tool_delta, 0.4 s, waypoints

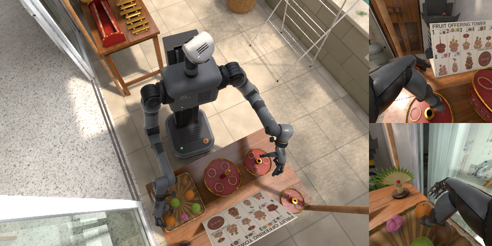R -130 1261 -84, 40 80 -44, -55 -17 -82, 63, tips 17 7 124, 27 87 125, 6 87 125, -13 40 67. L 447 1167 199, -49 82 -29, -50 0 86, 96, tips 17 13 122, 29 -106 123, 6 -107 125, -13 -41 67. Base. Camera 1335, -2 93 37, 100 3 0

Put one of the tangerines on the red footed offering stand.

R494499539500500500491t500501500i500497500m500495500r500500500 L500500500t500500500r500500500 B500500500
